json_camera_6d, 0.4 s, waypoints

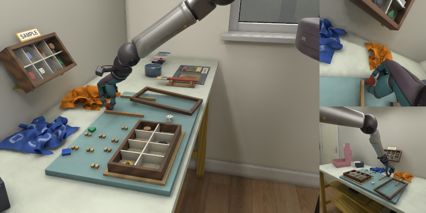R -192 -6 1109, 0 91 41, -74 -27 62, 9, tips 15 28 124, 15 61 125, 7 44 73, -9 40 64, -21 40 58. Base. Camera 1309, -1 -91 -41
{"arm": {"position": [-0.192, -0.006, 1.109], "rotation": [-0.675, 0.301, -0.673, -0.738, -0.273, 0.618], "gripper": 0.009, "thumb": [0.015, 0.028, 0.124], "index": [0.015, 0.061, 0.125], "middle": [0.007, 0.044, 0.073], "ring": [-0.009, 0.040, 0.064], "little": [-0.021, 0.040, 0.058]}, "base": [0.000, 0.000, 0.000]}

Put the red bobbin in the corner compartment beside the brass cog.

{"arm": {"position": [-0.192, -0.017, 1.104], "rotation": [-0.675, 0.301, -0.673, -0.738, -0.273, 0.618], "gripper": 0.000, "thumb": [0.015, 0.037, 0.122], "index": [0.016, 0.053, 0.124], "middle": [0.007, 0.044, 0.069], "ring": [-0.009, 0.040, 0.060], "little": [-0.021, 0.040, 0.055]}, "base": [0.000, 0.000, 0.000]}
